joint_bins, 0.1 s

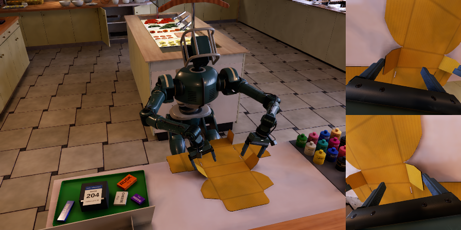R joints 84 31 -80 71 97 -83 40, 568 -129 840, 1 31 -95, -1 -95 -31, 98. L joints 79 30 -71 71 92 -87 41, 567 130 842, 1 -33 -94, 2 -94 33, 98. Torso joints 262. Base. Camera 1646 -543 1790, -84 20 -50, 24 97 -2

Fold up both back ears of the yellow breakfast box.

128 128 128 128 128 128 128 223 128 128 128 128 128 128 128 223 128 128 128 128
